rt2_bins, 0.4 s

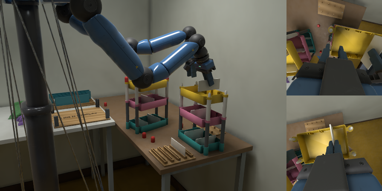R 685 -193 354, 41 0 -91, -1 -100 0, 7. L 684 -37 370, 10 -4 -99, -1 -100 4, 30. Base. Camera -144 -1189 636, 40 88 -27, 91 -42 -1

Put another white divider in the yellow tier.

0 129 130 124 125 119 128 255 128 128 128 128 128 128 174 128 128 128
